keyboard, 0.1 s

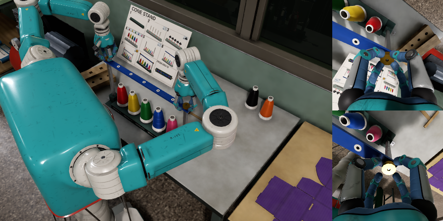R 64 847 837, 0 100 -1, 61 -1 -80, 35, tips 0 -25 123, 24 0 123, 0 24 123, -24 0 123. L -267 846 1133, 1 100 0, -84 0 -54, 20, tips 0 15 122, 16 0 122, 0 -19 122, -17 0 122. Base. Camera 1116, -1 72 69, 100 1 0

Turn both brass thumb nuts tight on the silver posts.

R> r1 e1 x8 L> x15
